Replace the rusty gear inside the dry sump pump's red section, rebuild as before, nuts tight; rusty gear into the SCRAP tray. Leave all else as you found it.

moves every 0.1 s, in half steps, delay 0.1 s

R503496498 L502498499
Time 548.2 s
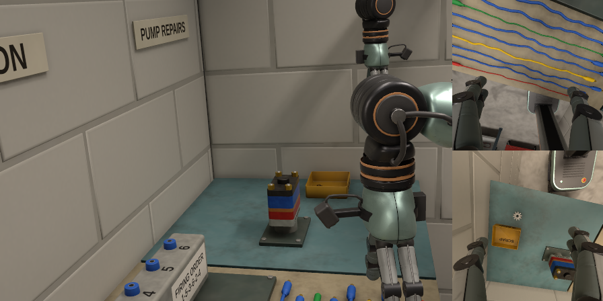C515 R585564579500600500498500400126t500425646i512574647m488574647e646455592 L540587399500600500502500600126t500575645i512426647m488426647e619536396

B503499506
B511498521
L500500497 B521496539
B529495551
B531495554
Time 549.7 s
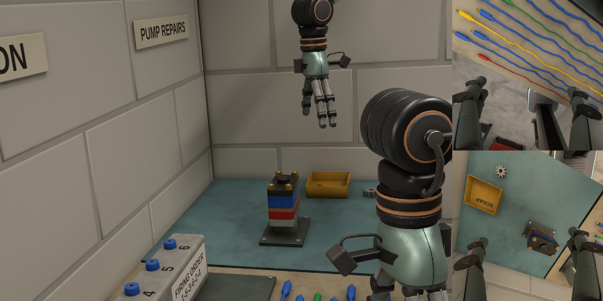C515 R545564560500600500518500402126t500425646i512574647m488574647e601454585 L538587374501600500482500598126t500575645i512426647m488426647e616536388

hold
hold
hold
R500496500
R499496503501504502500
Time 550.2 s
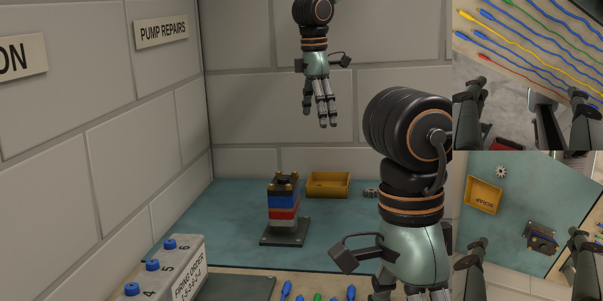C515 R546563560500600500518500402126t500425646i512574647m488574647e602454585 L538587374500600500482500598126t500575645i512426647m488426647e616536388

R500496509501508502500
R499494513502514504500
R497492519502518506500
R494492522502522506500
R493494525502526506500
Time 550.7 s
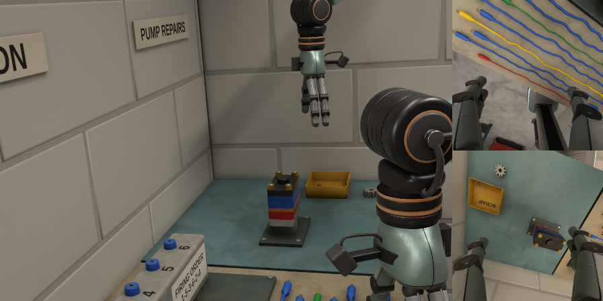C515 R543563563497600501506501400126t500425646i512574647m488574647e606459587 L538587374500600500482500598126t500575645i512426647m488426647e616536388

R491496526502530506500
R491498526503534507500e530550509
R491500524503538507500e539570509
R494504520501540506500e532578503
R494508516501542506500
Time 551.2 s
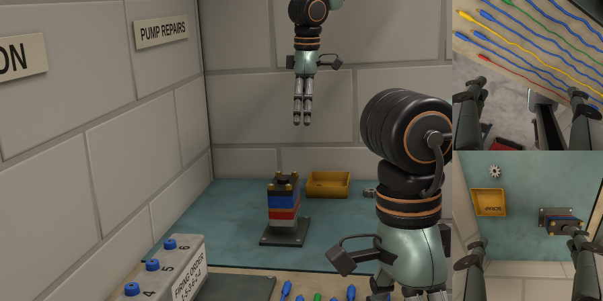C515 R540563570493600504475502403126t500425646i512574647m488574647e614472590 L538587374500600500482500598126t500575645i512426647m488426647e616536388

R491512508499546507500
R489514500498546505500
R488516492497546503500
R486518482497546503500
R484518474496546502500
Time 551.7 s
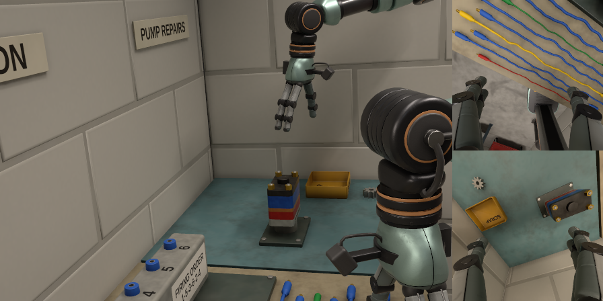C515 R535568571491599506434498425126t500425646i512574647m488574647e618498584 L538587374500600500482500598126t500575645i512426647m488426647e616536388

R483516466496544500500
R482514458496542500500
R480512450495540498500
R481508445494538496500
R481504445496534495500
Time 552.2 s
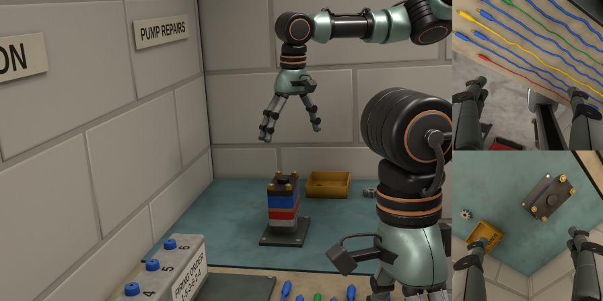C515 R530572561494600504412496453126t500425646i512574647m488574647e613515573 L538587374500600500482500598126t500575645i512426647m488426647e616536388

R482500444497530497500
R483496446497526497500
R487494451497522497500
R490494456497518497500
R491494465498516496500 L502498499
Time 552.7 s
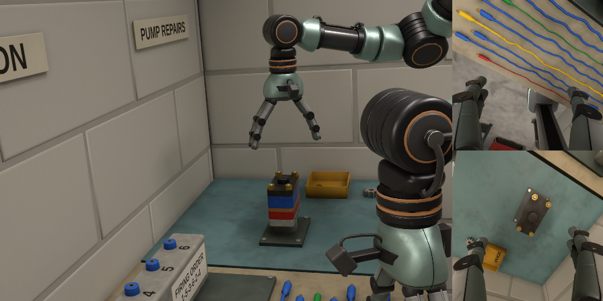C515 R525572547498600501403499477126t500425646i512574647m488574647e605525558 L538587374500600500482500598126t500575645i512426647m488426647e616536388

R492494473499512498500
R498494481499506498500
hold
hold
R502498499
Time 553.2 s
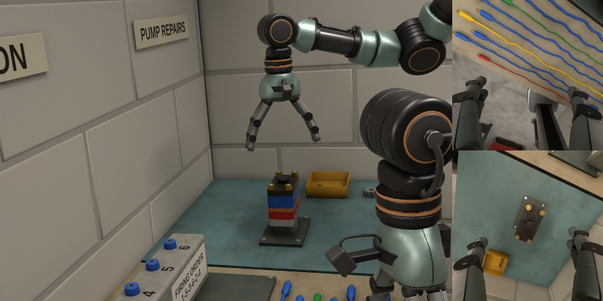C515 R524572542500600500401500484126t500425646i512574647m488574647e601528552 L538587374500600500482500598126t500575645i512426647m488426647e616536388

hold
hold
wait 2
R506494498
hold
hold
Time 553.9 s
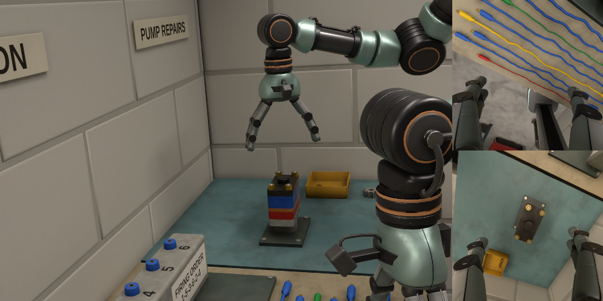C515 R524571541500600500401500484126t500425646i512574647m488574647e601528552 L538587374500600500482500598126t500575645i512426647m488426647e616536388

hold
R503500497500512500500t500504500i500496500m500496500
R502502495500528500500t500512500i500488500m500488500
R503506492500550500500
R502508490501568502500t500510499i500490499m500490499
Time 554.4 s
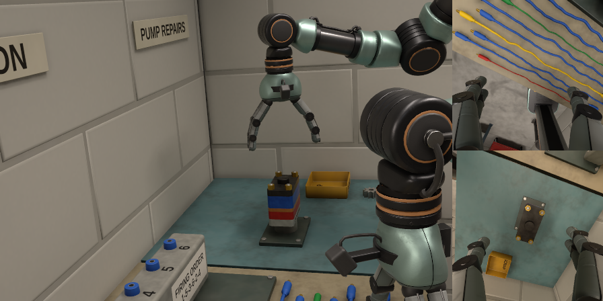C515 R524572541501600500400501494121t500430646i512568647m488568647e601528551 L538587374500600500482500598126t500575645i512426647m488426647e616536388

R503510488501580502500t500507500i500489500m500489500
R503510488500586500500t500506500i500489500m500489500
R503510488500588500500t500506500i500488500m500488500
R503510488500588500500t500506500i500489500m500489500
R503510488500588500500t500507500i500488500m500488500
